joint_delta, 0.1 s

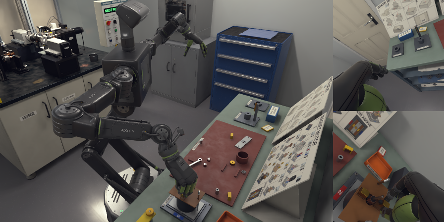R joints 75 106 -86 118 53 -59 50, 346 -551 111, -7 -16 -98, 89 -45 1, 1, tips 15 34 125, 16 58 126, 7 44 68, -10 42 60, -21 41 54. L joints 82 83 -40 137 91 -98 52, 332 302 306, 0 0 -100, -100 0 0, 96, tips 15 12 123, 21 -106 124, 4 -106 125, -13 -107 122, -28 -104 102. Torso joints 436. Base. Camera 376 -1083 775, -13 84 -53, 99 15 -1

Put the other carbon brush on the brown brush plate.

R496500495495505515490499t501505499i501494498m500500500r500500500l500500499 Lt500500500 B500500500
